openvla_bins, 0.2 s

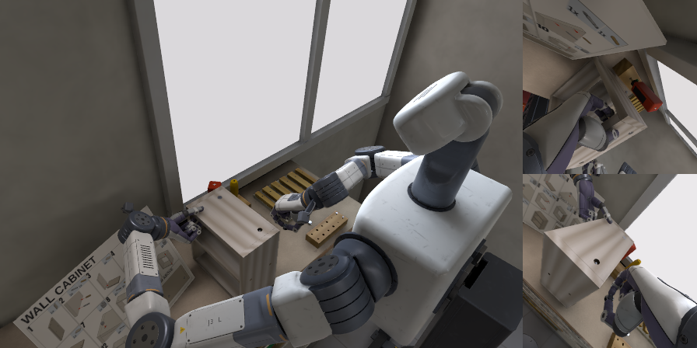R 71 158 1049, -3 77 64, -83 -37 41, 3, tips 18 34 106, 19 58 108, 7 45 63, -11 43 56, -22 42 51. L -183 118 1072, 72 -47 51, -1 -74 -67, 10, tips 15 -33 124, 24 -58 124, 5 -58 125, -10 -43 56, -22 -42 51. Base. Camera 1031, 4 -77 -64

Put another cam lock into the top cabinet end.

121 101 104 129 107 111 0 128 128 128 128 128 128 128 128 128 128 128 128 128 128 128 128 128 128 128 128 128 0 128 128 128 128 128 128 128 128 128 128 128 128 128 128 128 128 128 128
